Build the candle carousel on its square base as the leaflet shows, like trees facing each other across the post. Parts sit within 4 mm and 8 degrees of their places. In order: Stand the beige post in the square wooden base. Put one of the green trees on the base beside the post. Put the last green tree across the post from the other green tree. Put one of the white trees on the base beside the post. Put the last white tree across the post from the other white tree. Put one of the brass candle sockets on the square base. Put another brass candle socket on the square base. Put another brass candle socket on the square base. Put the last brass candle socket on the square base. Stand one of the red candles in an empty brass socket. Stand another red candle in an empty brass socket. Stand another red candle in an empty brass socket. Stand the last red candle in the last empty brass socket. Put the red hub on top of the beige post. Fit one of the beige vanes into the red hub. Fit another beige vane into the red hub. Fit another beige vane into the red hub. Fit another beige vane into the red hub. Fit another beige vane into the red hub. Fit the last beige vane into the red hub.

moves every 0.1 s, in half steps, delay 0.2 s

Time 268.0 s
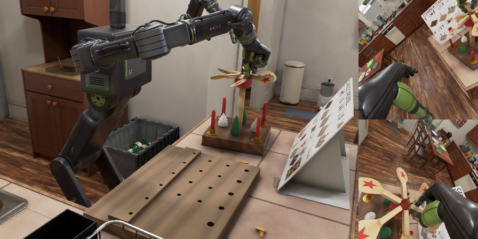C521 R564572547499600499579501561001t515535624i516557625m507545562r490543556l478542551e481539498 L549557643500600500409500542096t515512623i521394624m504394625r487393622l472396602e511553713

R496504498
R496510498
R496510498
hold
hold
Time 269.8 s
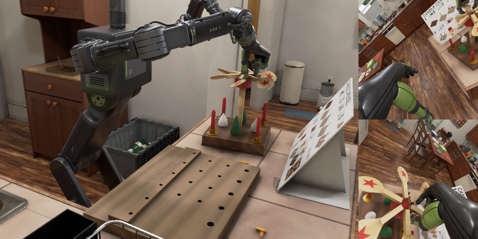C521 R564573547499600499579501561015t514526624i515568625m506544572r490540562l478539558e481539497 L549557643500600500409500542096t515512623i521394624m504394625r487393622l472396602e511553713

R464438501r500500502
R442438500r500500502e465466482
R424444499e454466473
R414454500e448474468
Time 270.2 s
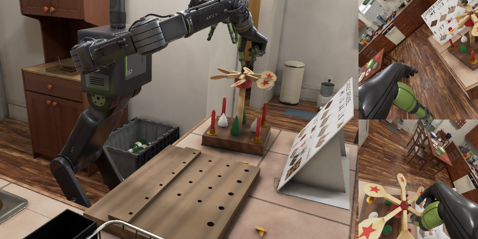C521 R559561548499600499579501561015t514526624i515568625m506543574r490540565l478539559e479535497 L549557643500600500409500542096t515512623i521394624m504394625r487393622l472396602e511553713

R418468502
R434484501r500500501
R454500499
R470514500
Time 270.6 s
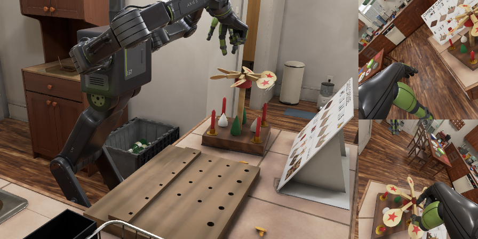C521 R542552547500600499580501561015t514526624i515568625m506543574r490540565l478539559e468529490 L549557643500600500409500542096t515512623i521394624m504394625r487393622l472396602e511553713

R484518499500498500500
hold
hold
hold
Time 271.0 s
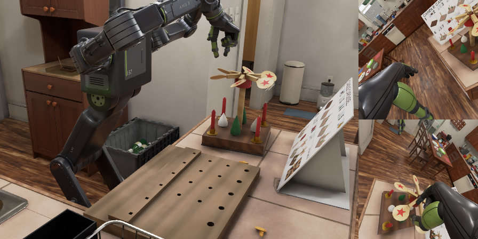C521 R537555547499600499579501561015t514526624i515568625m506543574r490540566l478539559e463530486 L549557643500600500409500542096t515512623i521394624m504394625r487393622l472396602e511553713

hold
hold
hold
hold
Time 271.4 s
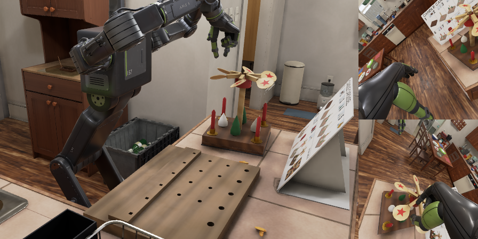C521 R537555547499600499579501561015t514526624i515568625m506543574r490540566l478539559e463530486 L549557643500600500409500542096t515512623i521394624m504394625r487393622l472396602e511553713

hold
hold
hold
hold
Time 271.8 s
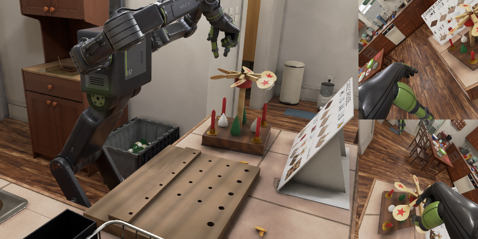C521 R537555547499600499579501561015t514526624i515568625m506543574r490540566l478539559e463530486 L549557643500600500409500542096t515512623i521394624m504394625r487393622l472396602e511553713

done
